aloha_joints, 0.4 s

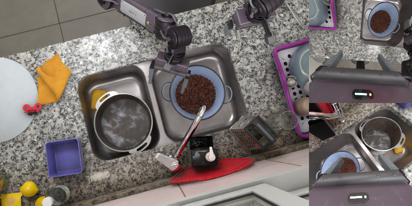R joints 29 24 -29 108 13 -99 44, 603 -225 239, 55 -31 -78, -51 -86 -2, 110. L joints 140 8 -124 82 -75 52 156, 510 50 403, 0 0 -100, 0 -100 0, 110. Torso joints 715. Camera 777 -325 1449, -10 3 -99, 25 97 1
[2.435, 0.132, -2.161, 1.423, -1.301, 0.903, 2.722, 1.00, 0.507, 0.417, -0.508, 1.877, 0.223, -1.736, 0.775, 1.00, 0.715]

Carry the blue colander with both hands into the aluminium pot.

[2.442, 0.128, -2.163, 1.414, -1.311, 0.913, 2.711, 1.00, 0.513, 0.413, -0.503, 1.879, 0.214, -1.745, 0.777, 1.00, 0.681]
